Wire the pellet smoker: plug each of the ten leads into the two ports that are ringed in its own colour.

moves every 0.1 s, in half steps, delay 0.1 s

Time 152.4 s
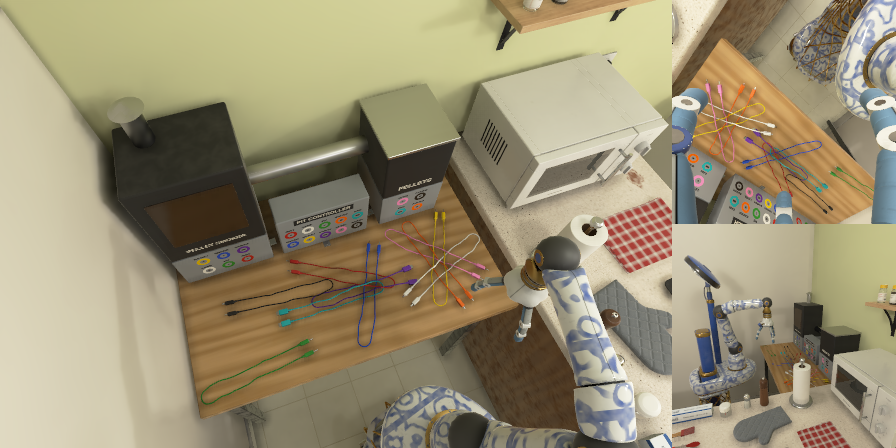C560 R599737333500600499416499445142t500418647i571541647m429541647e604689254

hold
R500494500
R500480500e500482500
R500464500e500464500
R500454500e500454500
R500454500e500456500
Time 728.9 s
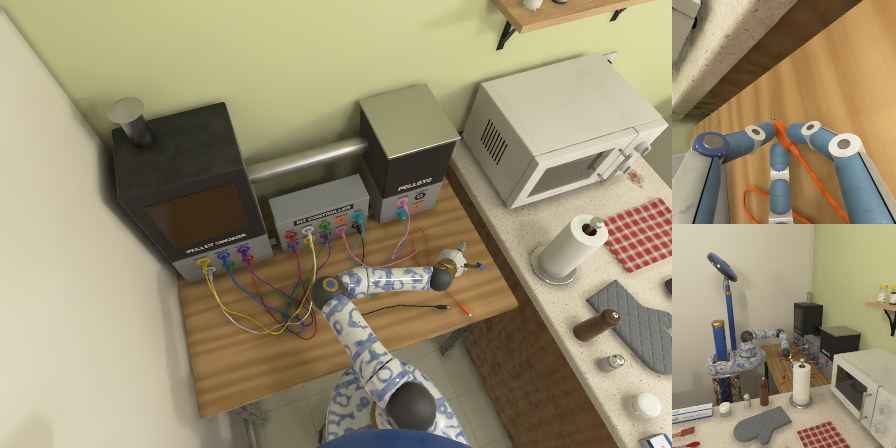C560 R598816404545565562462576448011t500483647i512505647m489501645e491762348

R478466537502460500500
R473478538502460500500
R474486536500460500500e527510516
R470492536500460502500
R470498536502460502500
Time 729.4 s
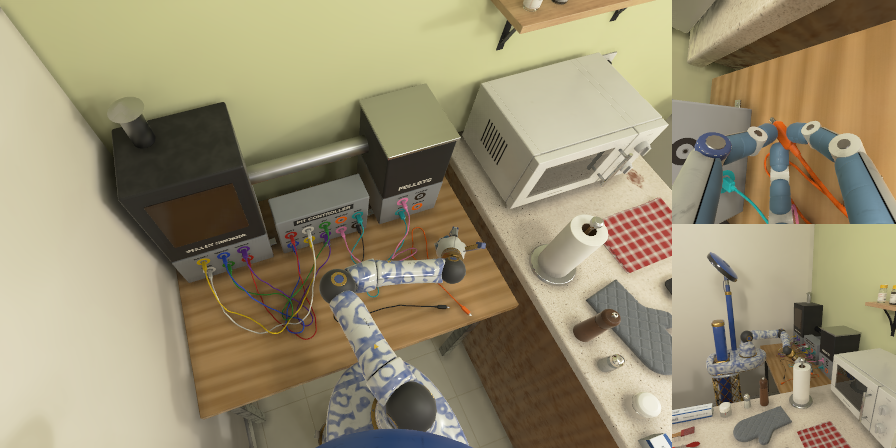C560 R590809414520565573484576437010t500484647i512505647m489501645e497761352

R470504536502460502500
R469510538500460500500
R467512538500462500500
R467518540502462502500
R465522546502462502500
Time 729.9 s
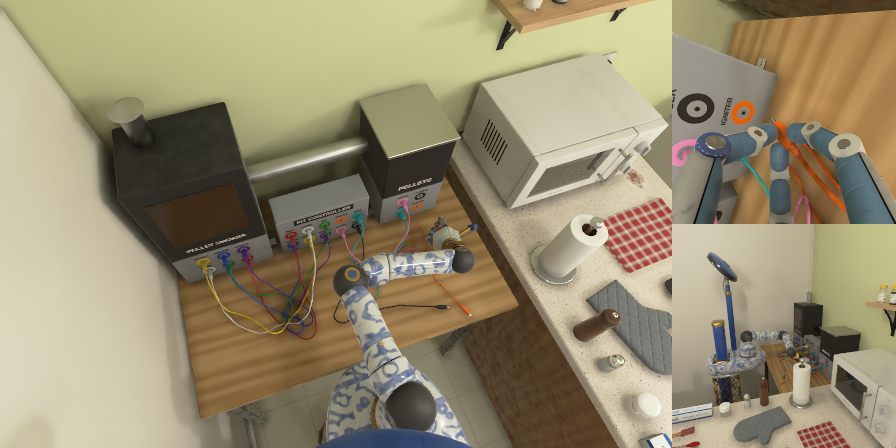C560 R581811425493565576506576435010t500484647i512505647m489501645e506763356

R467526552500464502500
R469528552500472500500
R477522547502484500500e520520503
R484514537
R491506521
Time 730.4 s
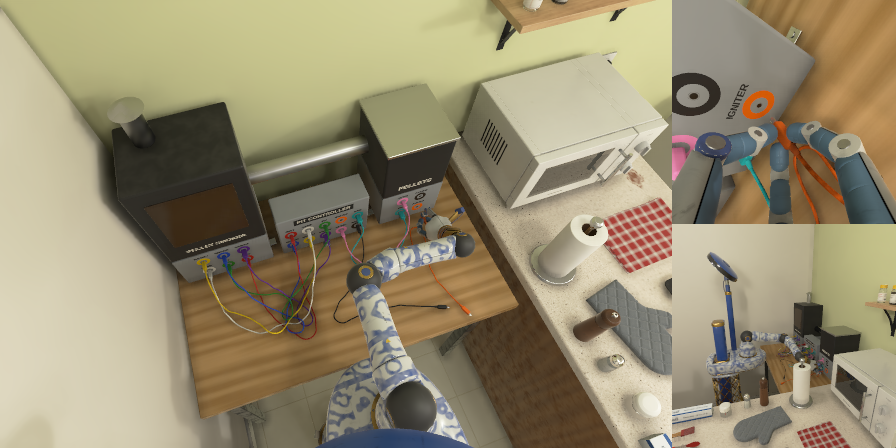C560 R573818437474565572522576439010t500484647i512505647m489501645e515767359

hold
hold
hold
R499494510496494500500
R499486522492488497500
R499490520494490498500
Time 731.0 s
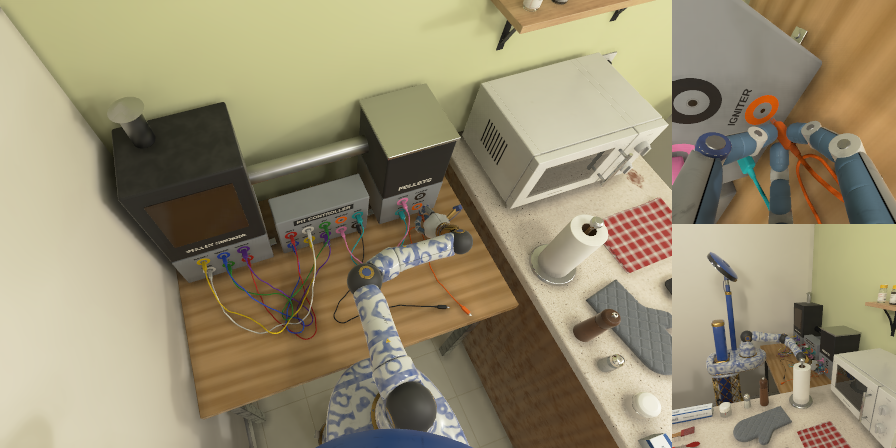C560 R572818440473565571522576439010t500484647i512505647m489501645e516767359

R497498510
R498502504
R498502502500500500500
R496502502
R496502504
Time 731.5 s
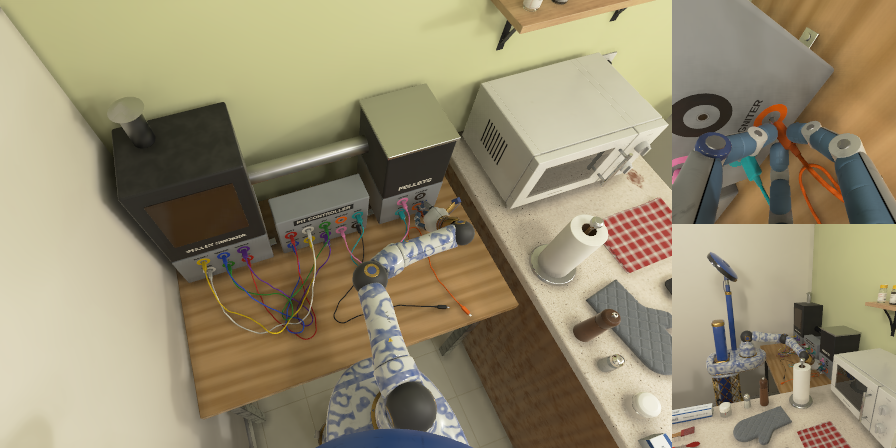C560 R571817443471567568526574438010t500484647i512505647m489501645e519766360

R500500504
hold
hold
R498500502
hold
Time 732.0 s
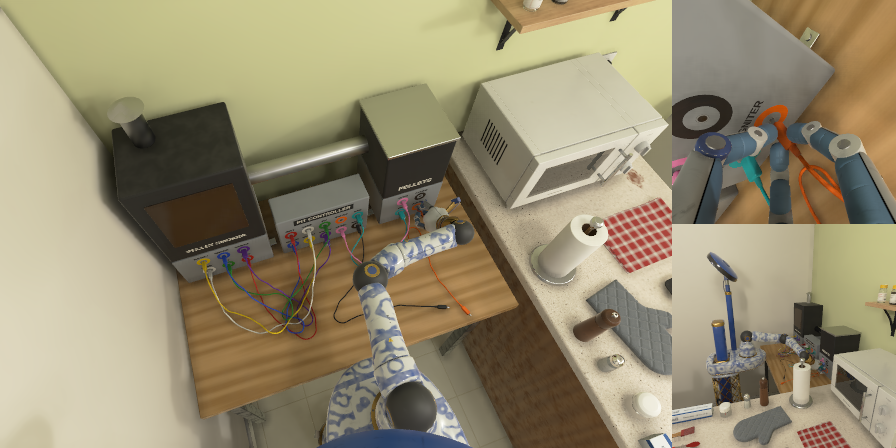C560 R571817443471567568526574438010t500484647i512505647m490501645e519766360

hold
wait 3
R498500504
hold
hold
hold
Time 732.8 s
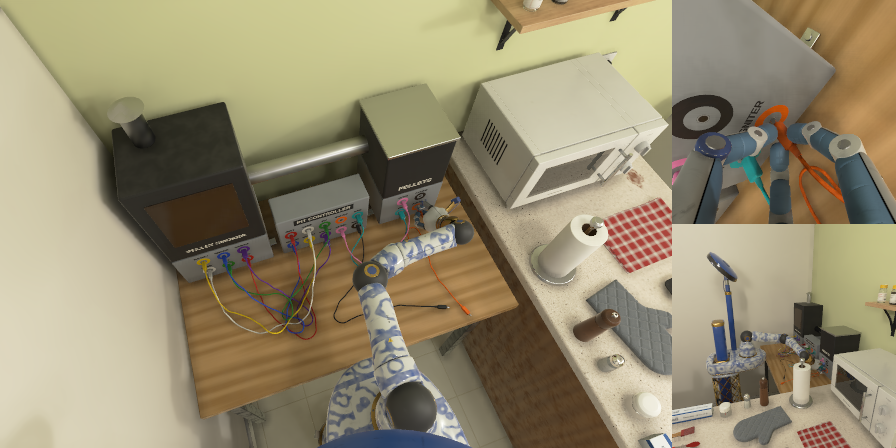C560 R571817443471567568526574438010t500484647i512505647m490501644e519766360

R498500504500498500500
R500500506500492504500
R501500510498488506500
R501500510
hold
R490500503502512494500
